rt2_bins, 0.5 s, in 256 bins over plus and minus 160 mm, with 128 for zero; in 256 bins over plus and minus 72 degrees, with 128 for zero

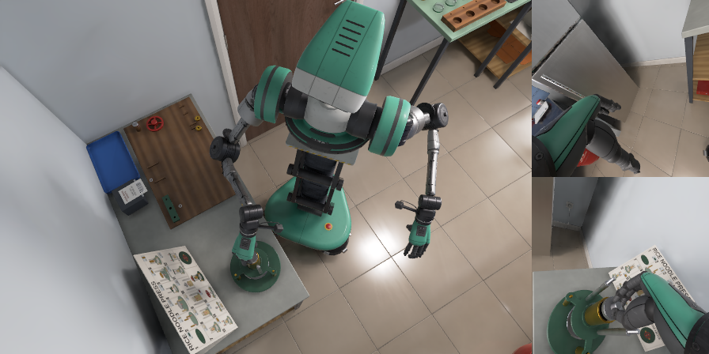R 518 -117 255, 0 -1 -100, 100 6 0, 8, tips 16 35 124, 23 58 125, 7 58 125, -10 43 56, -22 42 50. L 226 441 121, -1 -1 -100, -98 -18 2, 96, tips 15 12 123, 21 -101 126, 4 -106 126, -13 -107 122, -28 -104 102. Base. Camera 711 93 1609, -34 -18 -92, -35 93 -5

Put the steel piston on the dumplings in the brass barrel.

0 128 128 116 128 128 128 255 128 128 128 128 128 128 128 128 128 128 128 128 128 128 128 128 128 128 128 128 128 0 128 128 128 128 128 128 128 128 128 128 128 128 128 128 128 128 128 128
